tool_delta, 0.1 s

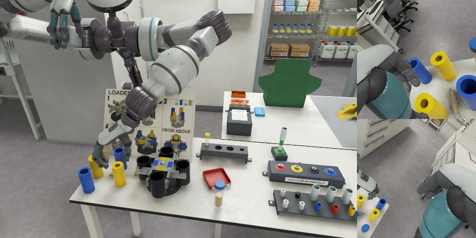R -395 180 922, 0 100 0, -15 0 -99, 119, tips 21 -14 152, 30 130 154, 6 130 155. L -248 572 713, 0 100 0, 96 0 29, 54, tips 21 -21 153, 30 -95 155, 6 -95 154. Base. Camera 698, -1 50 87, 100 3 0

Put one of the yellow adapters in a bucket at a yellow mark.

R500500500t500500500 L504501517500500500501t500500500i500500500m500500500 B500500500
